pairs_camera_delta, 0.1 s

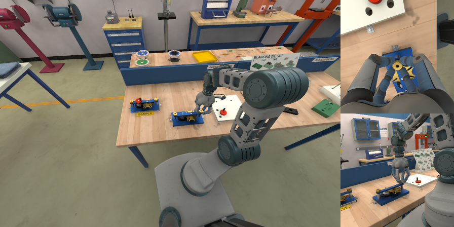R 208 -22 762, 0 60 80, -81 47 -35, 23, tips 0 -21 158, 22 0 158, 0 21 158, -20 0 158. Base. Camera 683, 0 -60 -80

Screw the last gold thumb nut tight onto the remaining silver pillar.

position x=+0 y=+1 z=+1 rotation rx=+0.0 ry=+16.4 rz=+22.1 grip=-18 thumb thumb_x=+0 thumb_y=+12 thumb_z=-5 index index_x=-15 index_y=+0 index_z=-7 middle middle_x=+0 middle_y=-14 middle_z=-7 ring ring_x=+12 ring_y=+0 ring_z=-7 | base forward=+0 left=+0 turn_left=+0.0
